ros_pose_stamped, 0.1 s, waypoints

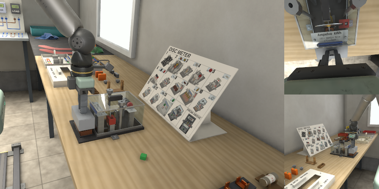R 387 -207 88, -1 -1 -100, 0 -100 1, 18. Base. Camera 229 -834 414, 49 79 -38, 87 -49 10
pose: {position: {x: 0.3868, y: -0.2074, z: 0.0879}, orientation: {x: 1.000, y: -0.002, z: -0.003, w: 0.003}}
gripper: {position: 0.0181}
base: {forward: 0.0000, left: 0.0000, turn_left: 0.000}

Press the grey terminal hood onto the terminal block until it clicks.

pose: {position: {x: 0.3875, y: -0.2066, z: 0.0792}, orientation: {x: 1.000, y: -0.006, z: -0.005, w: 0.002}}
gripper: {position: 0.0092}
base: {forward: 0.0000, left: -0.0005, turn_left: 0.000}
